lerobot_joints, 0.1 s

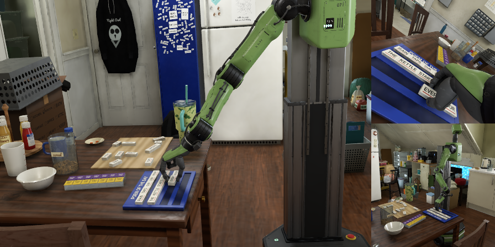R joints -2 41 54 -56 97, 294 -640 33, -1 -8 -100, -12 -99 8, 21, tips 15 28 124, 24 64 126, 6 64 125, -10 43 56. Torso joints 836. Base. Camera 1681 -491 653, -96 -6 -28, -4 100 -7
{"j1.pos": -2.4, "j2.pos": 41.1, "j3.pos": 53.6, "j4.pos": -56.2, "j5.pos": 97.1, "grip.pos": 22, "thumb_x.pos": 15.4, "thumb_y.pos": 27.6, "thumb_z.pos": 123.8, "index_x.pos": 24.1, "index_y.pos": 63.9, "index_z.pos": 125.7, "middle_x.pos": 6.3, "middle_y.pos": 63.9, "middle_z.pos": 125.5, "ring_x.pos": -10.0, "ring_y.pos": 43.0, "ring_z.pos": 55.7, "t1.pos": 836.4, "forward.pos": 0.0, "left.pos": 0.0, "turn_left.pos": 0.0}

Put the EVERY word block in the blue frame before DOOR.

{"j1.pos": -2.8, "j2.pos": 41.0, "j3.pos": 54.0, "j4.pos": -56.4, "j5.pos": 97.3, "grip.pos": 7, "thumb_x.pos": 16.4, "thumb_y.pos": 40.3, "thumb_z.pos": 120.3, "index_x.pos": 23.4, "index_y.pos": 57.7, "index_z.pos": 123.4, "middle_x.pos": 6.3, "middle_y.pos": 57.4, "middle_z.pos": 123.3, "ring_x.pos": -10.0, "ring_y.pos": 43.1, "ring_z.pos": 55.6, "t1.pos": 836.4, "forward.pos": -0.1, "left.pos": 0.0, "turn_left.pos": 0.0}
